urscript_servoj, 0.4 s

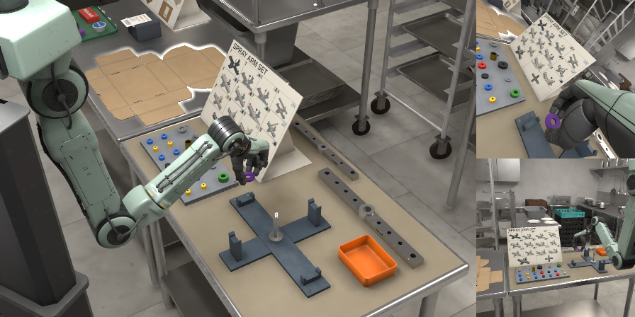R joints 32 2 119 19 -88 -27, 513 -174 145, 1 0 -100, 100 -1 1, 30, tips 20 31 148, 31 80 149, 8 81 150, -14 52 67. Torso joints 781. Base. Camera -636 -864 1265, 66 42 -62, 50 -86 -4
servoj([0.5625, 0.0301, 2.0823, 0.3311, -1.5323, -0.4669])
rq_move(188)
set_thumb([0.020, 0.031, 0.148])
set_index([0.031, 0.080, 0.149])
set_middle([0.008, 0.081, 0.150])
set_ring([-0.014, 0.052, 0.067])
set_torso([0.781])
set_base([0.000, 0.000, 0.0000])

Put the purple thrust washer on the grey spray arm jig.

servoj([0.8156, 0.0688, 2.0372, 0.4518, -1.6142, -0.6715])
rq_move(221)
set_thumb([0.021, 0.046, 0.145])
set_index([0.030, 0.074, 0.148])
set_middle([0.008, 0.072, 0.147])
set_base([0.000, 0.000, -0.0004])
